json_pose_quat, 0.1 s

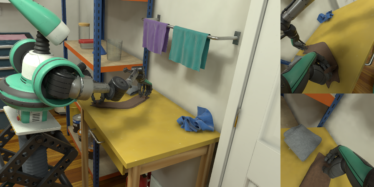R 688 58 885, 0 0 -100, 93 36 0, 17, tips 15 31 124, 21 63 125, 4 62 125, -12 63 122, -28 64 110. L 377 93 884, 1 0 -100, -82 57 0, 15, tips 15 -32 124, 21 -62 125, 4 -62 125, -13 -62 122, -28 -64 109. Base. Camera -272 -1127 1515, 58 72 -38, 80 -60 7
{"right": {"position": [0.688, 0.058, 0.885], "rotation": [0.001, -0.566, -0.825, -0.001], "gripper": 0.017, "thumb": [0.015, 0.031, 0.124], "index": [0.021, 0.063, 0.125], "middle": [0.004, 0.062, 0.125], "ring": [-0.012, 0.063, 0.122], "little": [-0.028, 0.064, 0.110]}, "left": {"position": [0.377, 0.093, 0.884], "rotation": [0.004, -0.462, 0.887, -0.001], "gripper": 0.015, "thumb": [0.015, -0.032, 0.124], "index": [0.021, -0.062, 0.125], "middle": [0.004, -0.062, 0.125], "ring": [-0.013, -0.062, 0.122], "little": [-0.028, -0.064, 0.109]}, "base": [0.000, 0.000, 0.000]}

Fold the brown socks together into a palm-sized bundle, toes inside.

{"right": {"position": [0.690, 0.059, 0.884], "rotation": [0.002, -0.566, -0.824, -0.002], "gripper": 0.022, "thumb": [0.015, 0.027, 0.124], "index": [0.021, 0.066, 0.125], "middle": [0.004, 0.067, 0.125], "ring": [-0.012, 0.067, 0.122], "little": [-0.028, 0.069, 0.110]}, "left": {"position": [0.374, 0.094, 0.885], "gripper": 0.022, "thumb": [0.015, -0.027, 0.124], "index": [0.021, -0.066, 0.125], "middle": [0.004, -0.067, 0.125], "ring": [-0.013, -0.067, 0.122], "little": [-0.028, -0.069, 0.109]}}
